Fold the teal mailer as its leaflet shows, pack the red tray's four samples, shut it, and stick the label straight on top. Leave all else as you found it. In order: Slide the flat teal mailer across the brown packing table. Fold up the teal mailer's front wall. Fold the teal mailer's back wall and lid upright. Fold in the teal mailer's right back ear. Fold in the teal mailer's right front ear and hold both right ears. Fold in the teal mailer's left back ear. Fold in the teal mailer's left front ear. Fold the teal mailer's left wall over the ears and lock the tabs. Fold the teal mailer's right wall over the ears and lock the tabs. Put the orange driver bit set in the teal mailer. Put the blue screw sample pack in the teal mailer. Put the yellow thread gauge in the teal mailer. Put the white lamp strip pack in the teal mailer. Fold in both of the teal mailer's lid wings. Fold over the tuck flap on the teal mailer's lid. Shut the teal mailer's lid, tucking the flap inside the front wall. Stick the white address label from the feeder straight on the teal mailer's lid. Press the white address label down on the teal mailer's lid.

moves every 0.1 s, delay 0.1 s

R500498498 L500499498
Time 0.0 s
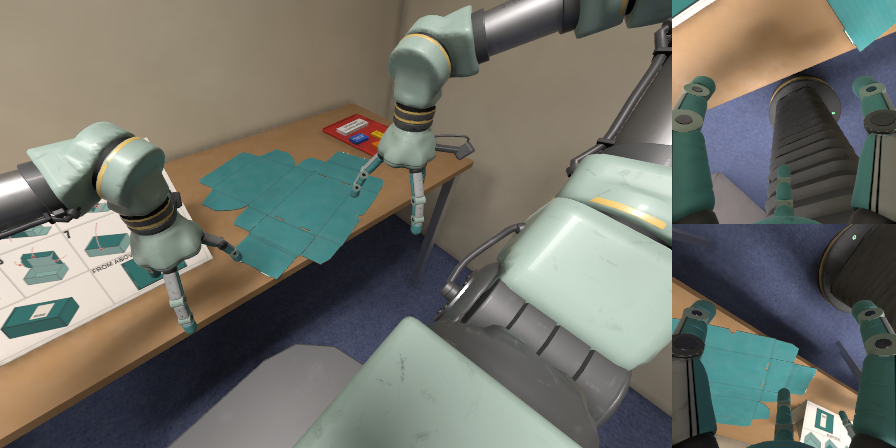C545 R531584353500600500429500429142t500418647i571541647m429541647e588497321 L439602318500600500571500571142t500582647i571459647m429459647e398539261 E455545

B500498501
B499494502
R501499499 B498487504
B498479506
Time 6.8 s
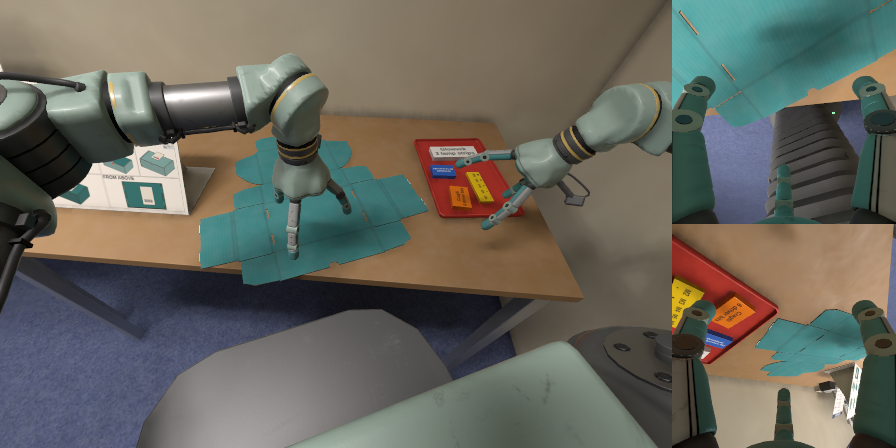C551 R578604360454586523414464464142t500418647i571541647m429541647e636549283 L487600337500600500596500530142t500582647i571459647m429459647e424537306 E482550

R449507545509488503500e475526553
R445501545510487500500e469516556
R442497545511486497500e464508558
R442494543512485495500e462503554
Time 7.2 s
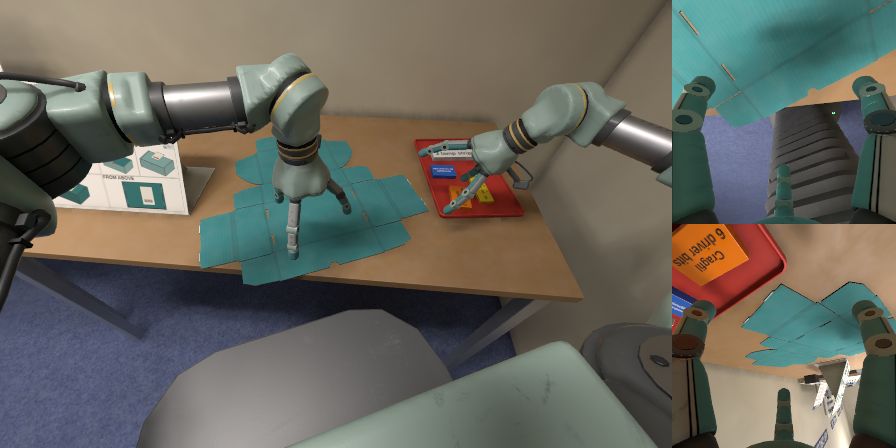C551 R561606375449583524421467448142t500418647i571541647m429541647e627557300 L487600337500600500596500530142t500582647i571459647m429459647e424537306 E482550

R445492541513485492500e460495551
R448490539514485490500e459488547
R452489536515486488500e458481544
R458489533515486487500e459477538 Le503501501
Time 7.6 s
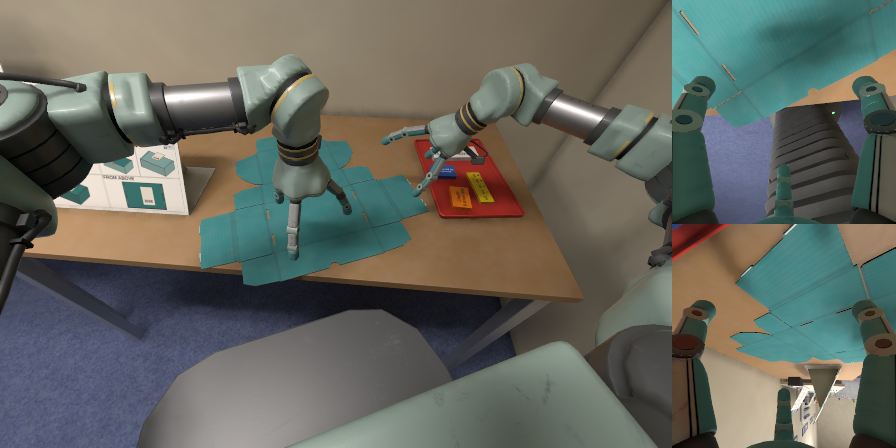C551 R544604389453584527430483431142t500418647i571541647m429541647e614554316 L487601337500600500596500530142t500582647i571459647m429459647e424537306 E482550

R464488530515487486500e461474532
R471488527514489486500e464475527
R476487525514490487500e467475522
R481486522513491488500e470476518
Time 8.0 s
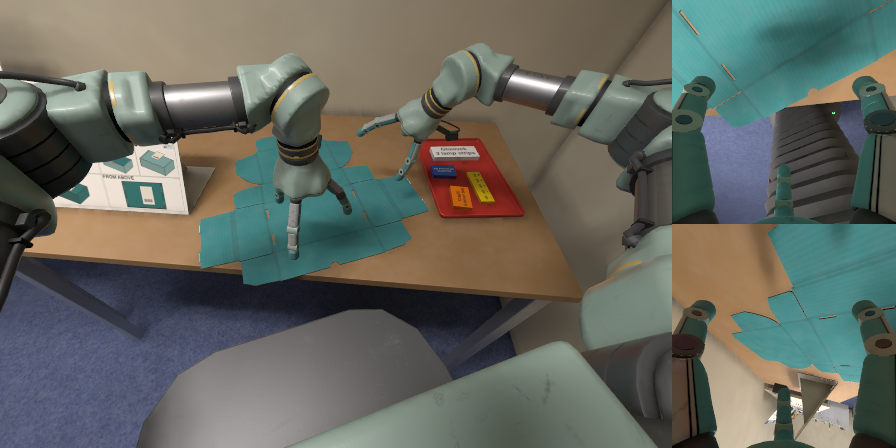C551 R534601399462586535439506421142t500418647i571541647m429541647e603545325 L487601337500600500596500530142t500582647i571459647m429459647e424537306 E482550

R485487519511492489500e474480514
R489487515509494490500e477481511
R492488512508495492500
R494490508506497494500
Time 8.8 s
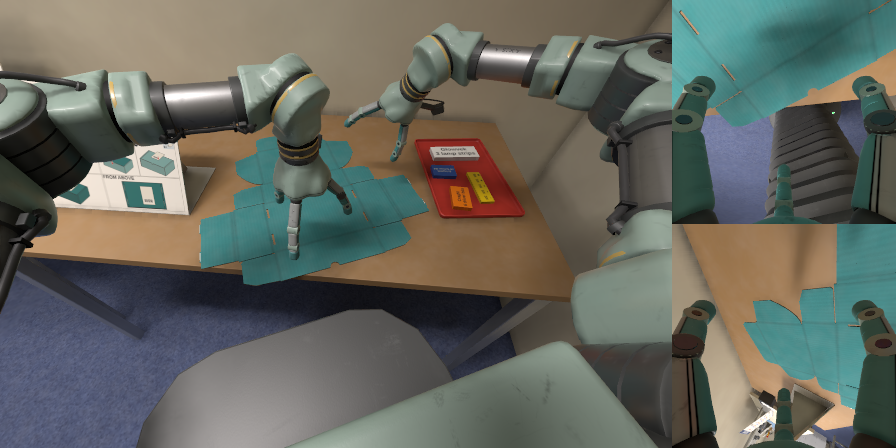C551 R529595407471585544450526417142t500418647i571541647m429541647e594536330 L488600337500600500596500530142t500582647i571459647m429459647e424537306 E482550

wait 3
R499497497
hold
R499497497
hold
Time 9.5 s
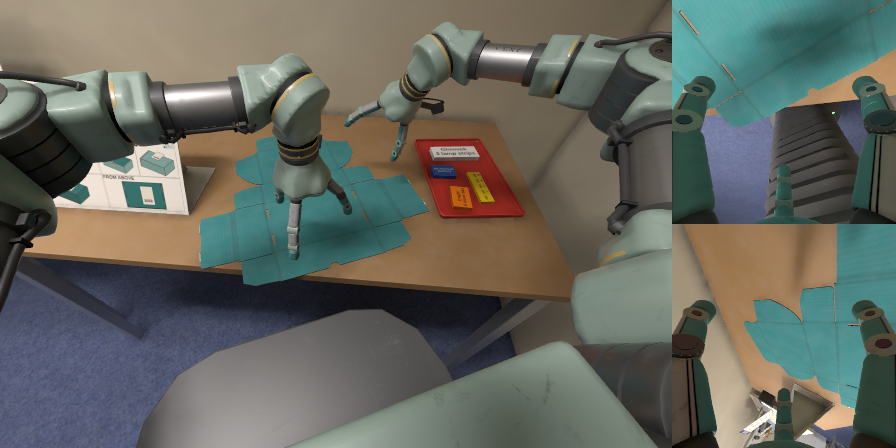C551 R529595407471585544450526417142t500418647i571541647m429541647e594536330 L488600337500600500596500530142t500582647i571459647m429459647e424537306 E482550

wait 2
R495507510 L483500513504498500500
R491517522 L468500527508496499500
R488527531 L454501539511495499500
R487532531 L450502542512495499500
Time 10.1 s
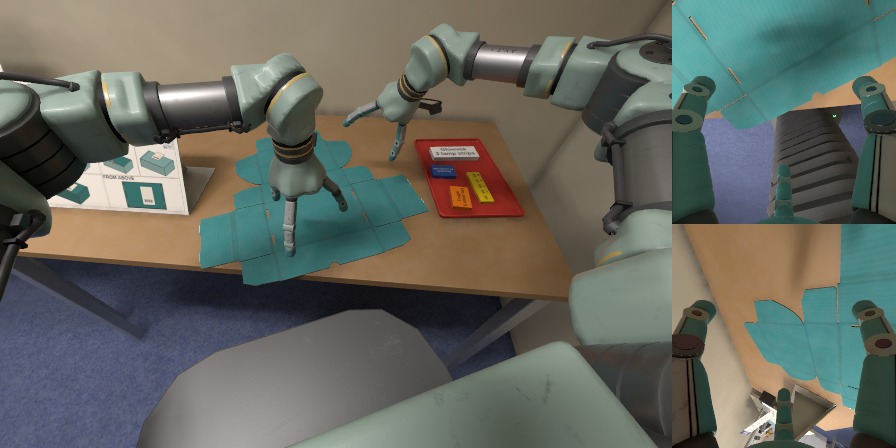C551 R527598411471585544450526417142t500418647i571541647m429541647e589539333 L482601343500600505595498532142t500582647i571459647m429459647e419537305 E482550

R490536527501500499500 L449502543512495499500
R493537521 L450501542513494499500
R496527512 L451501541513494499500
L451501540513494499500
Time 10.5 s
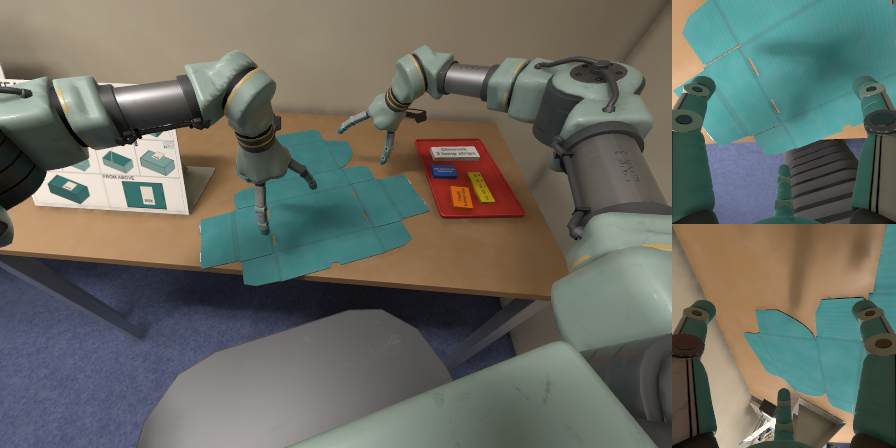C551 R525609420472585544450526417142t500418647i571541647m429541647e582546336 L468602356501599516593493536142t500582647i571459647m429459647e412538302 E482550

L451502540513494499500
L451502540513494499500
L451502540513494499500
L451502540513494500500
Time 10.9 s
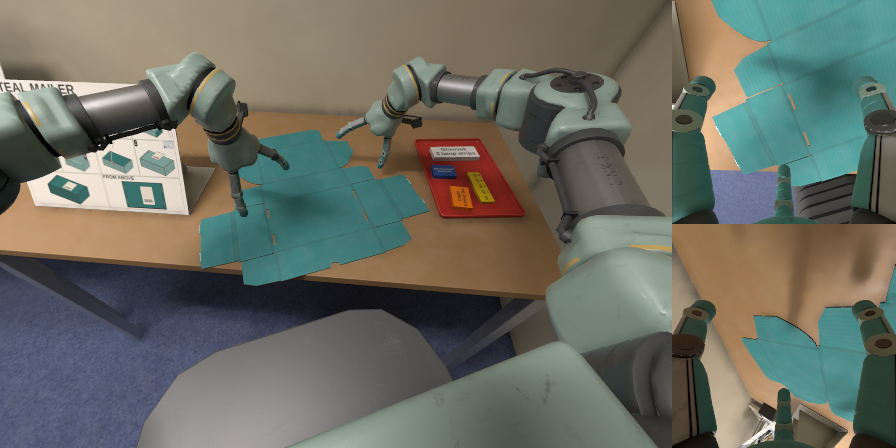C551 R524613421472585545450527417142t500418647i571541647m429541647e580548337 L452603370501595530590486541142t500582647i571459647m429459647e405542299 E482550

L452505538513494500500
L455509536513495500500
L464520531513495499500
L474530524512495499500
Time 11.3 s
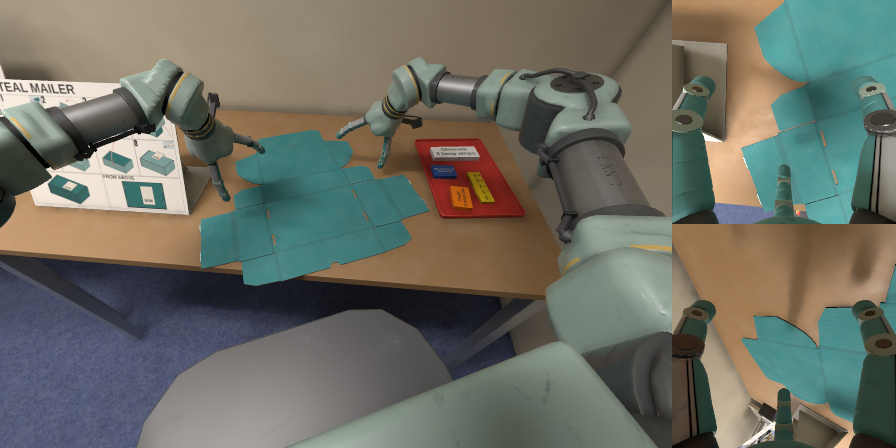C551 R524613421472585545450527417142t500418647i571541647m429541647e580548337 L434605385499589545587479545142t500582647i571459647m429459647e401549297 E482550

L486526514509496499500
L493515506
hold
R500498498
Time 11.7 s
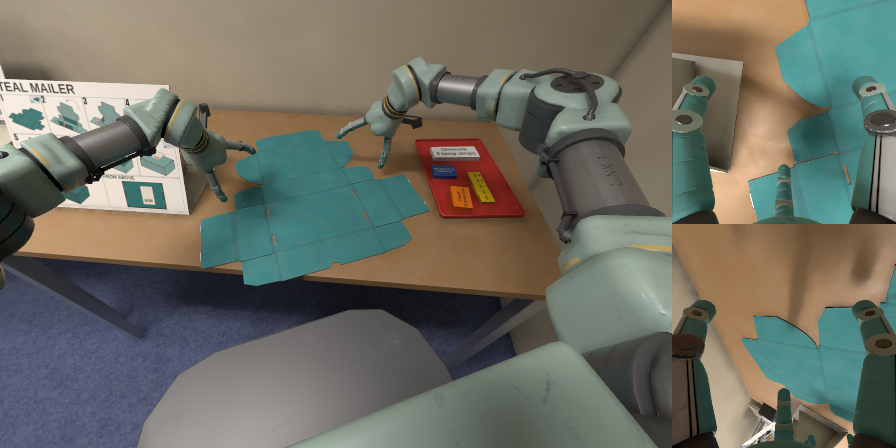C551 R524613421472585545450527417142t500418647i571541647m429541647e580548337 L430613391498585553585474546142t500582647i571459647m429459647e400555296 E482550

hold
hold
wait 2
L500498497
L500497497
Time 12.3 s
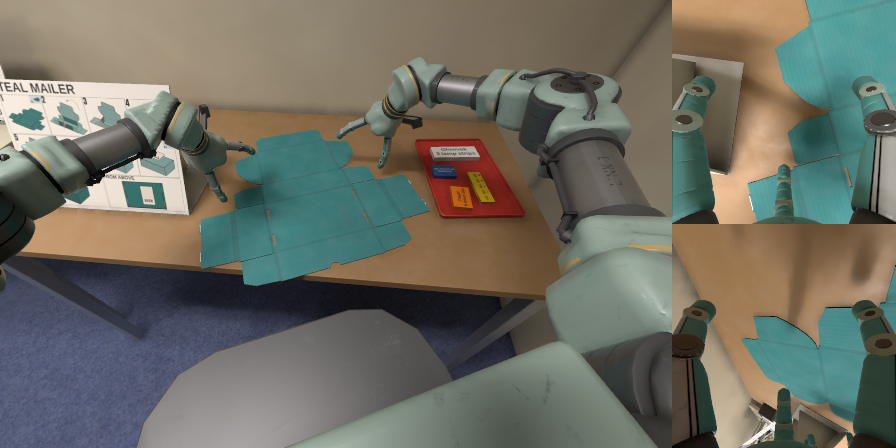C551 R524613421472585545450527417142t500418647i571541647m429541647e580548337 L429613391497585553585474546142t500582647i571459647m429459647e400555296 E482550

hold
hold
hold
R500508499 L499508499
R500517499 L500517499
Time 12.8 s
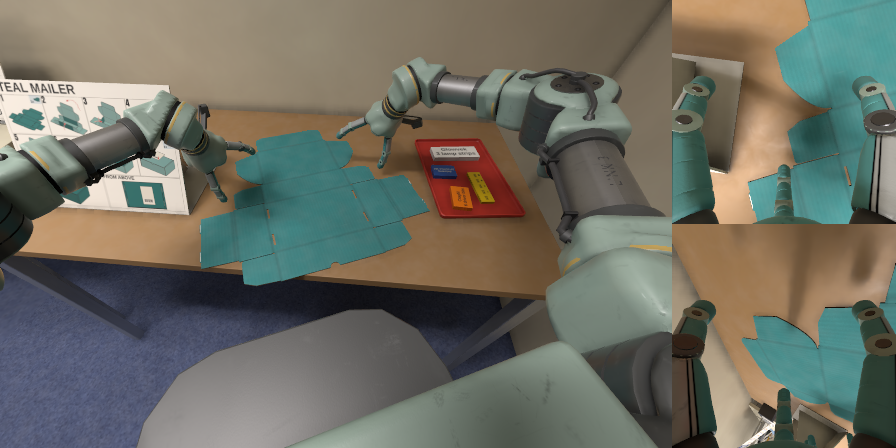C551 R524613421472585545450527417142t500418647i571541647m429541647e580548337 L430612391497585553585474546142t500582647i571459647m429459647e400555296 E482550

R500522498500501500500 L500523499
R501519497 L501520500500501500500
R506511488500504500500 L504512501500504500500
R511504477500507500500e518494495 L509505503500507500500
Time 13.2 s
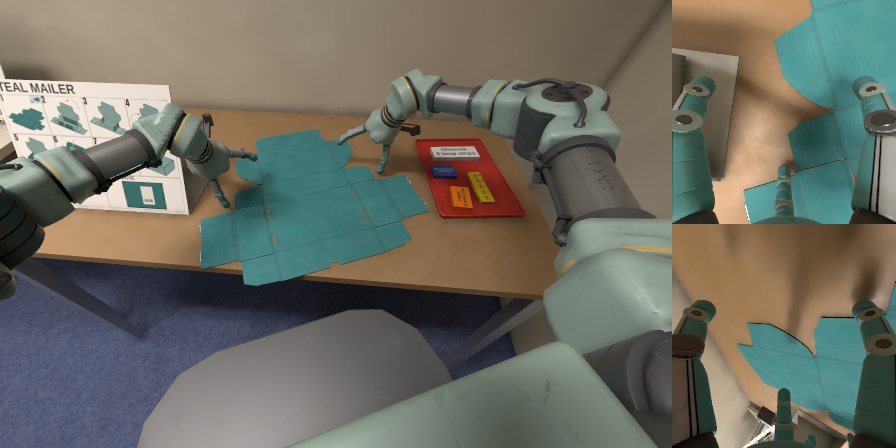C551 R525620421472585545450527418142t500418647i571541647m429541647e580552337 L430619391498585553585474546142t500582647i571459647m429459647e401559296 E482550

R516502469500510500500e526489491 L513501504500510500500e511510505
R518501466501512500500 L515501506501511500500e512510506
R519501465500512500500i504503498 L515501506501512500500
R519501464500512500500i506504498 L515501506501512500500m500502500
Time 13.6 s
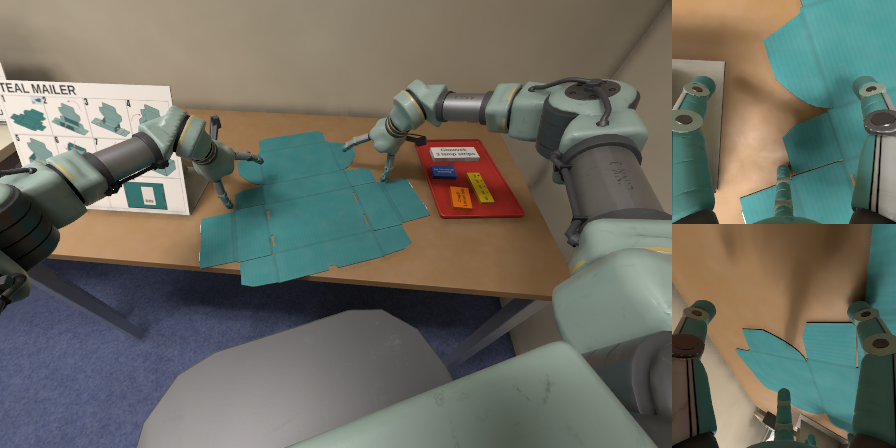C551 R529620414476585547442527423142t500418647i567538648m429541647e587549335 L433620393502585552589474538142t500582647i571459647m429458646e403561298 E482550

R519501464500512500500i507505497 L515501506501512500500
R519501464500512500500i507505497 L515501506501511499500m500503501
R520502464500512500500i508505496 L515501505501511499500
R520502464500512500500 L515501505501511499500m501503501
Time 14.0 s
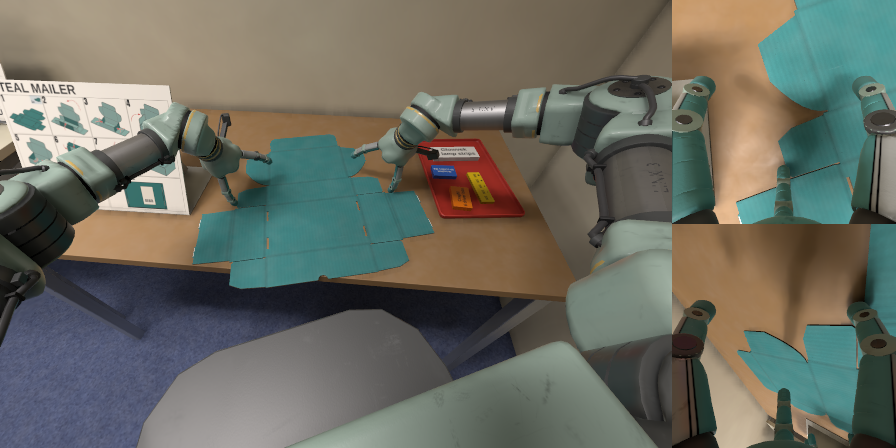C551 R536620402484585551431527432142t500418647i567539648m429541647e598546329 L438620396510585551593474525142t500582647i571459647m428458646e407562300 E482550

R520502464500512500500i509505495e520498487 L516501505501512499500
R519500465500511500500i509505495 L514499505502511499500
R513492475500508500500i510505495 L511491504501508500500
R507482486 L505481502m501502501
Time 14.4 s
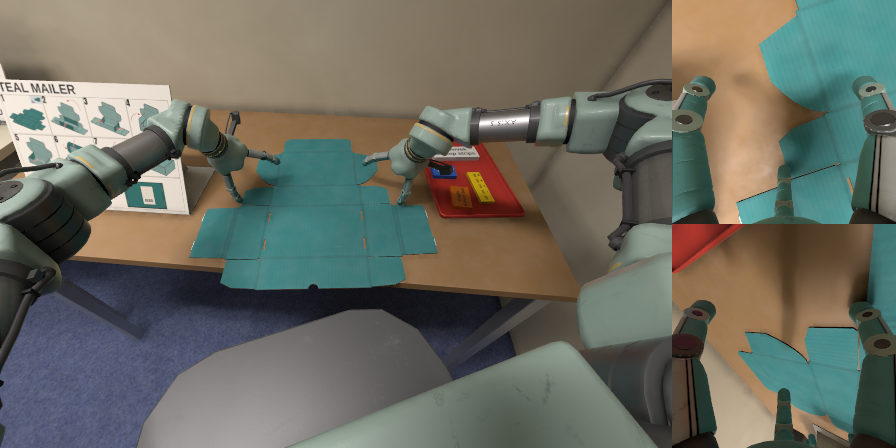C551 R542619391490585552423527442142t500418647i570541647m429541647e605545324 L443619397517585549596474512142t500582647i571459647m429459646e411562302 E482550

R502473496 L502472501
R499468499i498499501 L499468500m500499500
R498467500i495497503 L498467499501500499500
R499469500i494497503 L499469500
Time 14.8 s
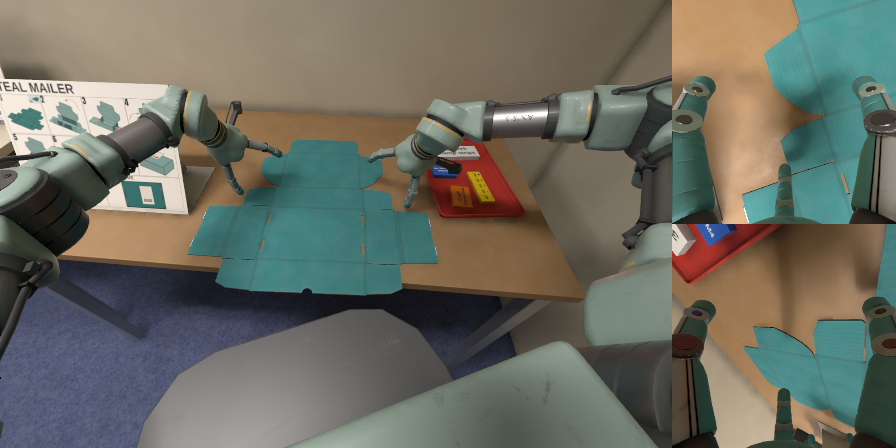C551 R543612389492585552422527444142t500418647i576544644m429541647e606541323 L444612398518585549596474510142t500582647i571459647m429460647e410557302 E482550

R499478500 L499478499
R500488499 L500488499
hold
hold
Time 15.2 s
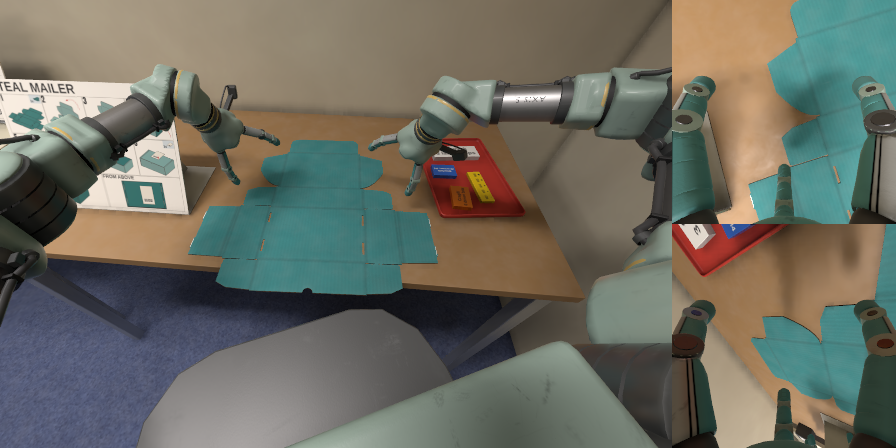C551 R543605389492585552422527444142t500418647i572542646m429541647e607539322 L444605399518585550596473510142t500582647i571459647m429460647e410554302 E482550

R499498499
hold
B499502496
B497507483
B494515466
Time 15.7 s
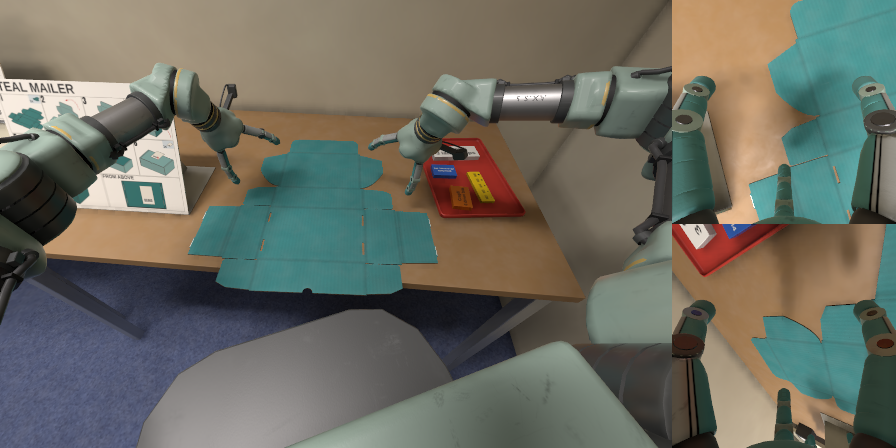C551 R543605389492585552422527444142t500418647i572542646m429541647e607539322 L444605399518585550596473510142t500582647i571459647m429460647e410553302 E482550

B491523449
B489528438
B488530432
B489530433
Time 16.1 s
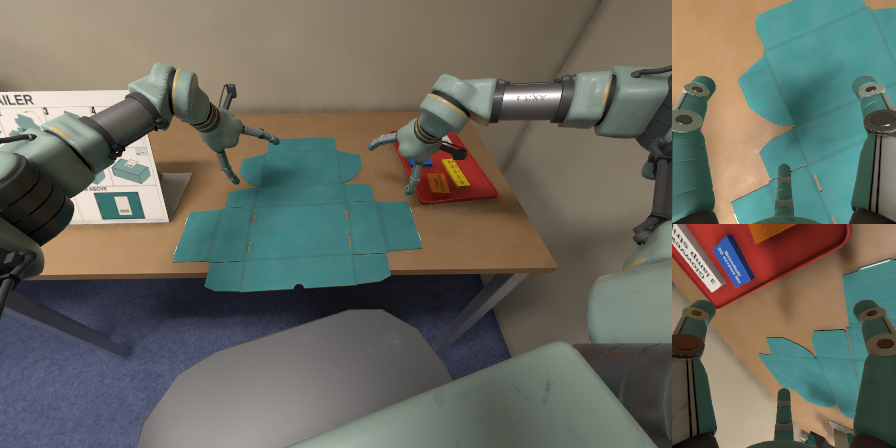C551 R543605389492585552422527444142t500418647i572542646m429541647e606539322 L444605398518585550596473510142t500582647i571459647m429460647e409553301 E482550

B490527439
B492521451
B494513468
hold
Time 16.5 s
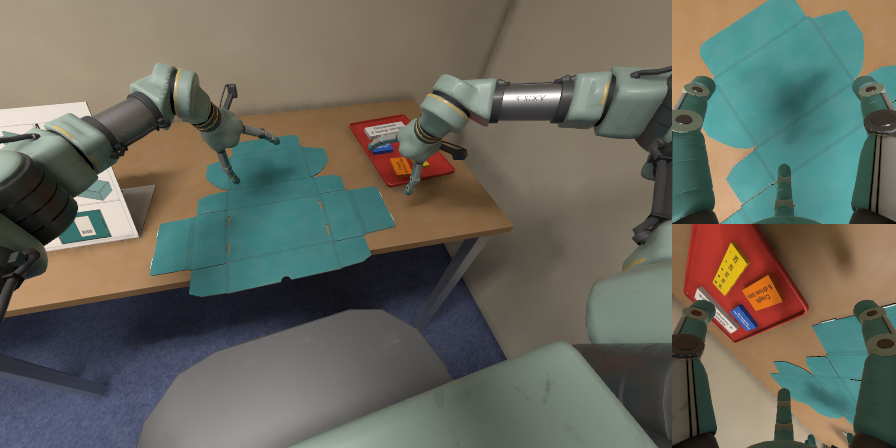C551 R543605390492585552422527444142t500418647i572542646m429541647e607539323 L444605399518585550596473510142t500582647i571459647m429460647e411554303 E482550

hold
hold
hold
hold
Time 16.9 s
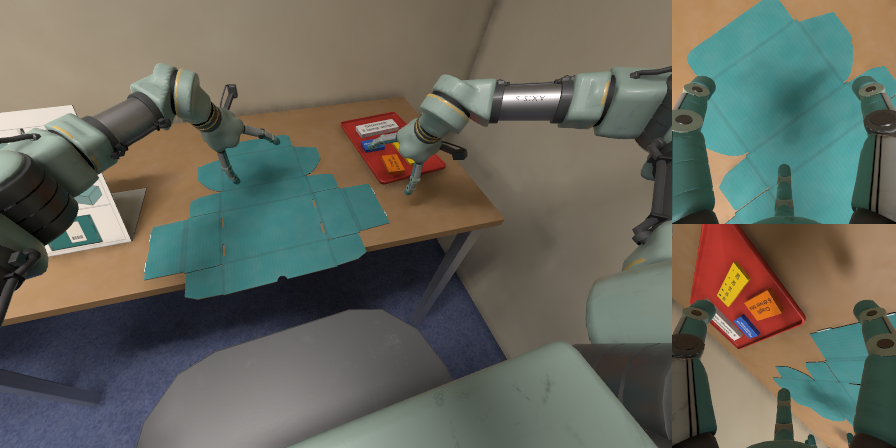C551 R543605390492585552422527444142t500418647i572542646m429541647e606539322 L444605399518585550596474510142t500582647i571459647m429460647e410554302 E482550

hold
E510498
L500499498 E532494
E557489
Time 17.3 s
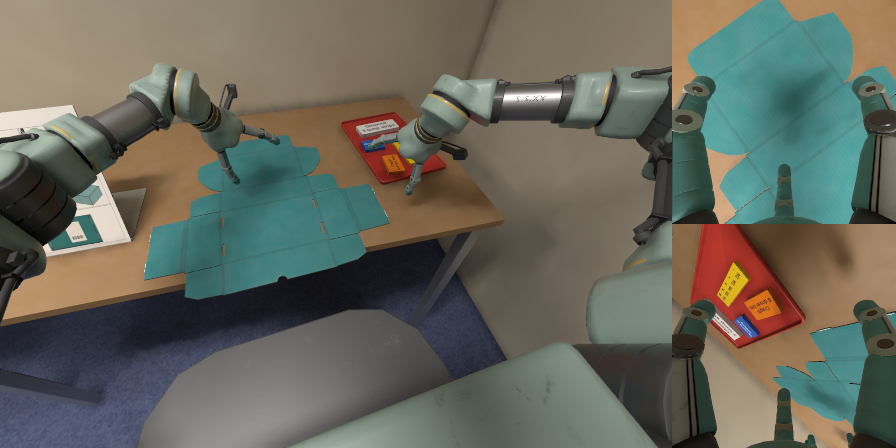C551 R544605389492585552422527444142t500418647i572542646m429541647e607539322 L445605399519585550596473509142t500582647i571459647m429460647e411554302 E483550

E568487
E558489
hold
hold
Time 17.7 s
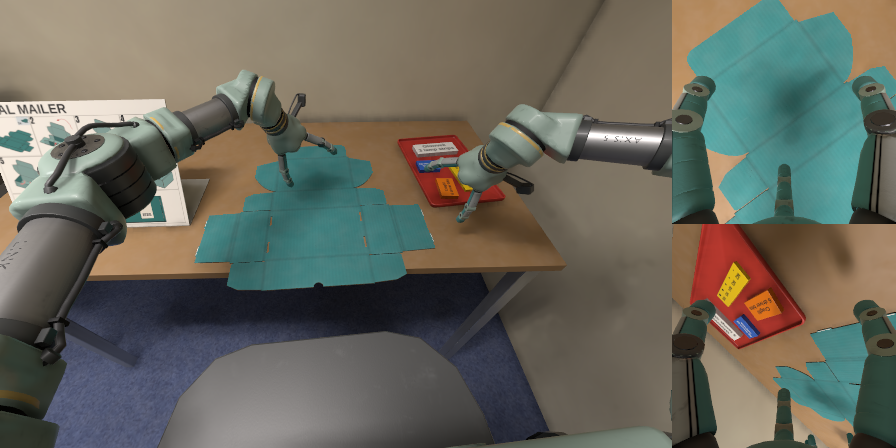C548 R583606372505585553410527466142t500418647i572542646m429541647e627540291 L490606407531585543595473485142t500582647i571459647m429460647e432555322 E497547

hold
hold
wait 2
R498499499500499500500t500501500i498499501m501500500 L500498497499499499500t500499500i499500500
R490499500499492498500t500503501i495497502m504498501 L502497490496495496500t500497501i496502502m504502501
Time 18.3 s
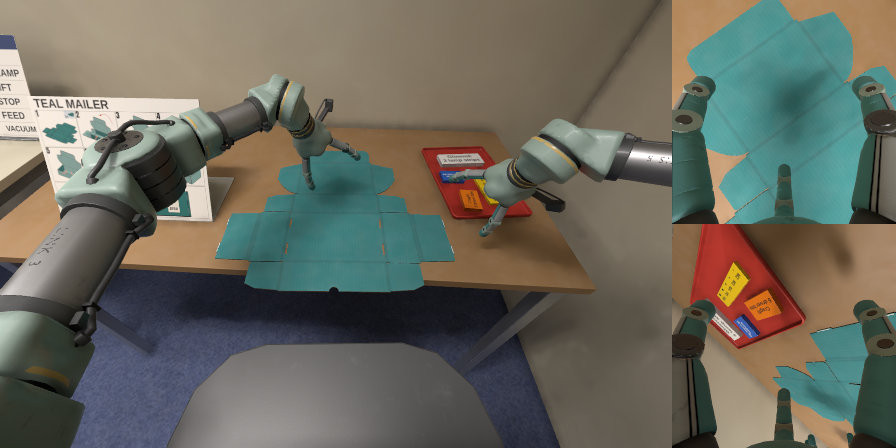C547 R588606369507585552409527469142t500418647i572542646m429541647e629540286 L496606407532585542595473481142t500582647i571459647m429460647e435555325 E499547

R482500501497485496500t500510503i486492505m513492504 L505495482492489493500t500490503i487508504m513507504
R475500502496479494500t500505500i496498500m503498500 L506494476489485491500t500496500i496502500m504502500
R472500502496477494500t500507502i492495503m508495503 L507494474488483489500t500495501i494504502m506503502
R472500502496477494500t500498498i504502497m497502497 L506495474488483489500t500486502i483510503m518510503
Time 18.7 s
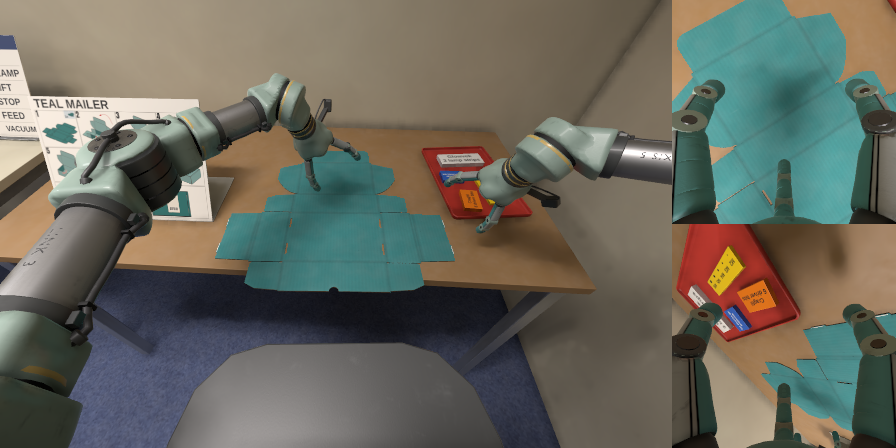C547 R583607370503586551415529457130t500425649i562536649m437536649e627539288 L497605403533586539594467493130t500575649i562464649m437464649e433554324 E499547

R472501501495477494500t500500499i501500498m499500498 L506495475487483489500t500499499i500500498m500500498
R472501502495477494500t500500498i502501497 L504495476487483489500t500501498i504498497m496498497
R472500502495476494500t500504499i499499499m501499499 L504496476487483489500t500503497i508495496m492495496
R472500502496476494500t500505499i497498499m503499499e481492518 L502497476488483489500t500498499i502499498m498499498
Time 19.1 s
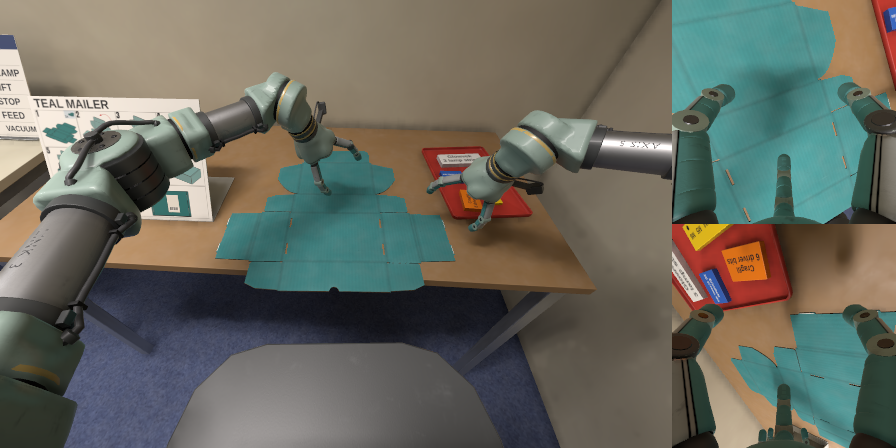C547 R573608371496589545434532432131t500426647i563537647m436536647e622537294 L500604394537587533587455519125t500572648i561465648m440465648e427555323 E499547

R472500502496476494500t500505500i496498500m504498500e480494519 L501497476488484488500t500494499i498501499m502501499
R472500502496477494500i496498500m504498500e479493519 L499497477487484488500i497502499m503502499
R472500502496477494500t500502500i496498500m504498500 L498498478487483488500t500495500i497502500m503502500
R472501502495477494500t500502500i496498500m504498500 L498499478487483489500t500498500i496502500m504502500
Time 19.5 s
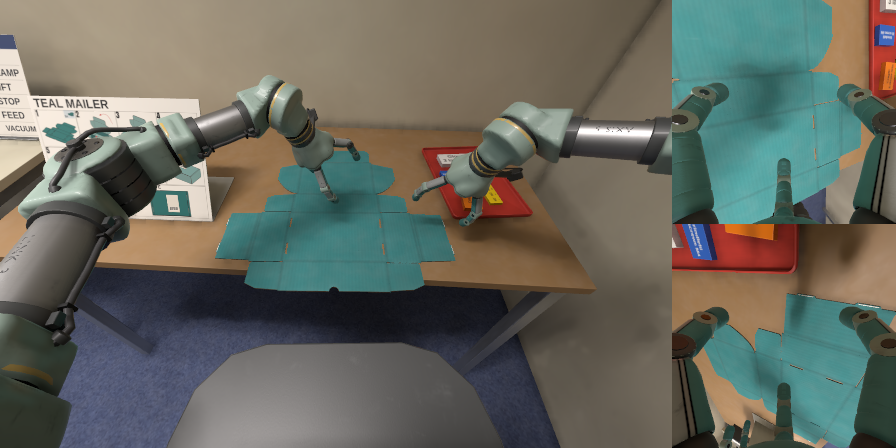C547 R564608372490592539457531415121t500431647i559534647m441534647e616535300 L501603386543586529575449542119t500566646i559466647m441466647e422557322 E499547

R472501502495476494500t500506500i496498500m504498500 L498500477487483489500i496502500m504502500
R472501502495476494500t500508500i496498500m504498500 L497500477487484489500t500499500i496502500m504502500
R472500502496476494500i496498500m504497500 L496501477487483489500t500494500i496502500m504502500
R472500502496477494500t500506500i496498500m504497500 L495502477488483489500t500497500i496503500m504502500
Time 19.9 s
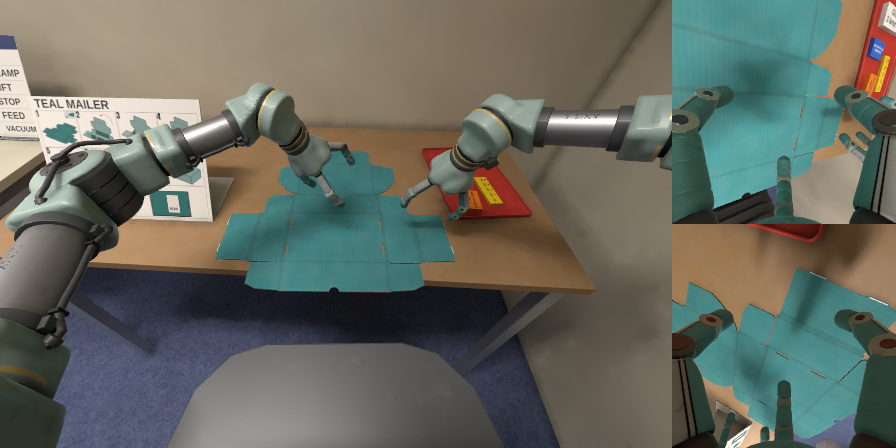C547 R556609373488594531480529406111t500437647i555532647m445532647e610534304 L500604380548584525560448561112t500564647i555468647m445468647e418560320 E499547

R472500502496477494500t500499500i496497500m504497500 L495503476488483489500t500497500i496503500m504502500
R471501502496477494500t500500501i496498500m504498500 L495502476488484489500t500499500i496502500m504502500
R471501502496476494500t500501500 L496502475487484489500t500498500
R472501502496477494500t500503500 L496502476487483489500t500497500
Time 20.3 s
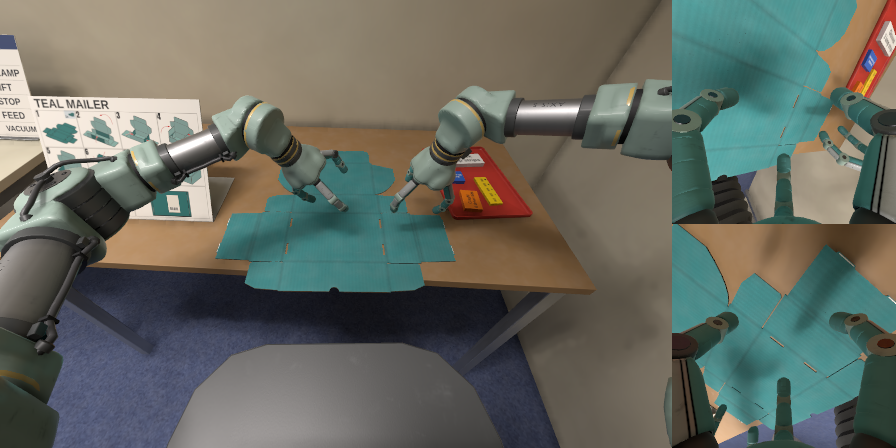C547 R547610373487596523508525403102t500440647i551529647m449529647e602533310 L499605373553581523540451578102t500560647i551471647m449470647e411566317 E499547

R472501502496477494500t500505500i492495500m508495500 L496503475487483489500t500495500i492505500m508505500
R472501502495477493500t500501500i500499500m501500500 L495504475488483489500t500489500i483510499m516510499
R472501502495476493500t500505500i493495500m507496500 L494504475488483489500t500499500i498502500m502502500
R472500502495476494500t500499500i503502500m496502500 L494504475488483489500i506497500m494497500
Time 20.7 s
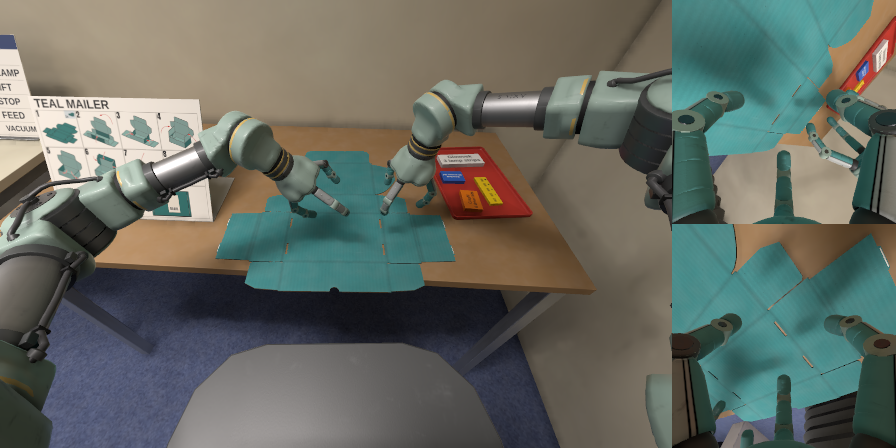C547 R537611374489598514538517409093t500444647i546527647m454527647e588533317 L498606364559577523515461591080t500552647i540477646m460477646e404573312 E499547

R472501502496476494500i503502500 L493504475487483488500t500505500m490494500
R472501502496477494500 L494505474487484488500i506496500
R472501502496477494500 L493506474487484489500
R472502502496477494500 L493507474488484489500
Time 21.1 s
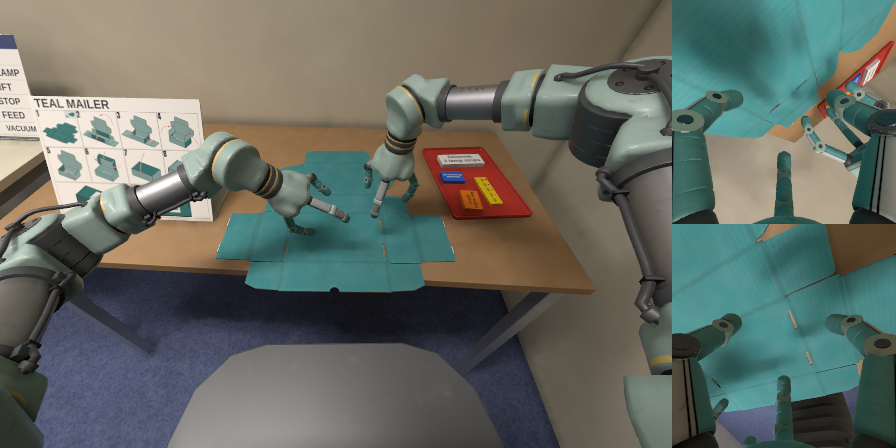C547 R529612375493600507560510421096t500443647i548528647m451528647e579534320 L496608357564573524495473596096t500556647i548472647m452472646e399579307 E499547

R474505502496478494500 L492508473488483489500
R480520501497483496500 L492508473487483489500
R488534500498489497500 L492508472487483489500
R495533499 L492509472487483489500
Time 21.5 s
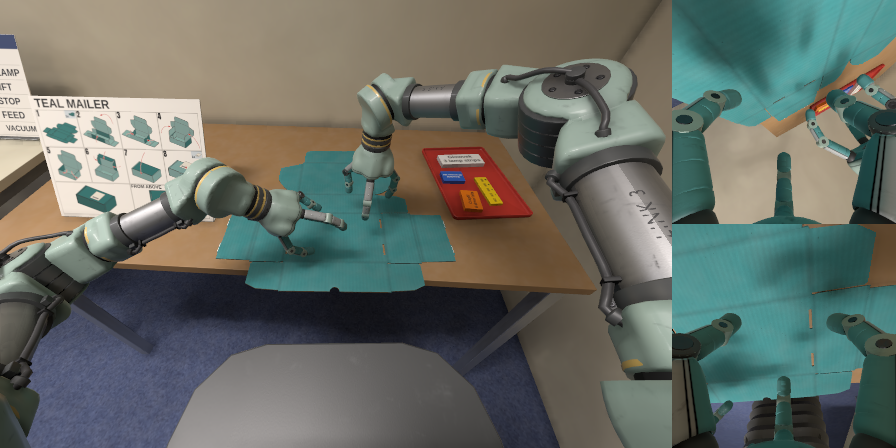C547 R520614376499600501578502438098t500443647i549528647m451528647e566536324 L493610349568568526474489596097t500556647i549472647m451472646e394586300 E499547

L492510471488483489500
L492510471488483489500
L491510470488484489500
L492512470489484489500
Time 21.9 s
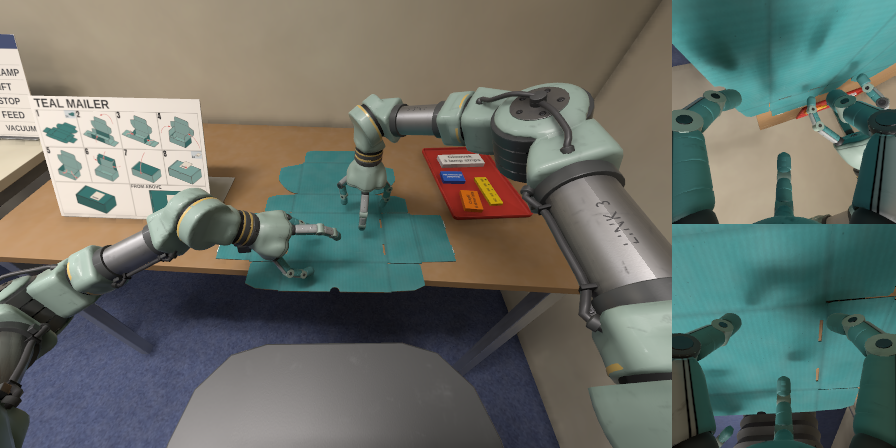C547 R519622376500600500581500441098t500443647i549528647m451528647e563542325 L490614340571564531455507589097t500556647i549472647m451472646e388594290 E499547

L494516472491485491500
L502527478498487495500
L509534485505490499500
L511528491507494501500
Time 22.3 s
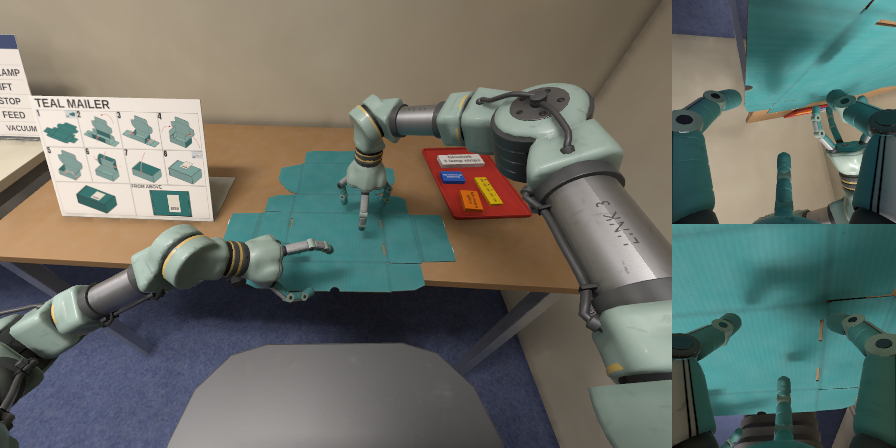C547 R519622377500600500581500441098t500443647i549528647m451528647e563542325 L488621331571559538441521578097t500556647i549472647m451472646e387605277 E499547

hold
L503504499
L501500499
hold
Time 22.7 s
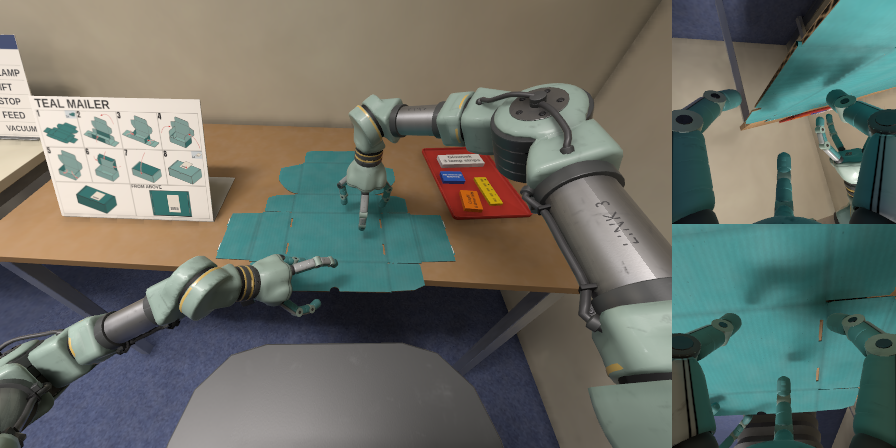C547 R519622377500600500581500441098t500443647i549528647m451528647e563542325 L490626330569558544438516577097t500556647i549472647m451472646e388610275 E499547

hold
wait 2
R503499499 L502499499
L503498499
hold
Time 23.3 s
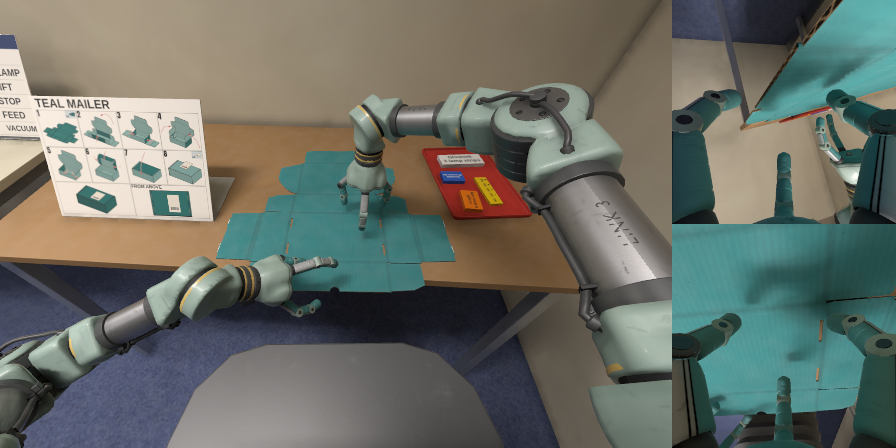C547 R519622377500600500581500441098t500443647i549528647m451528647e563542325 L491627329569558544438516577097t500556647i549472647m451472646e389610275 E499547

R502499498
L501499499
hold
hold
R501510499 L504503502504500501500
